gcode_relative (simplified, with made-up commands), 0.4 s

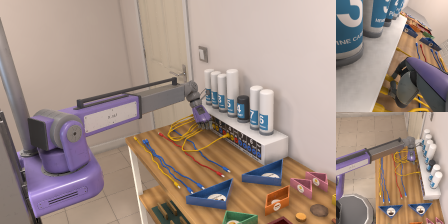R 769 264 29, 19 13 -97, -13 -98 -15, 0, tips 14 40 104, 19 57 103, 7 33 70, -8 29 65, -17 31 56. Base. Camera -7 -1036 767, 37 85 -38, 89 -44 -11

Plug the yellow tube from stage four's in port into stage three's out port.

G91 G1 X-11.1 Y-1.8 Z1.0 A0.0 B-0.7 C2.7 S5.3
M100 (thumb) -3.8 -32.3 19.4
M100 (index) -7.2 31.3 21.0
M100 (middle) -0.9 2.9 13.3
M100 (ring) -0.5 0.7 8.7
M100 (little) -1.4 0.7 11.6
M100 (base) 0.8 0.2 0.0
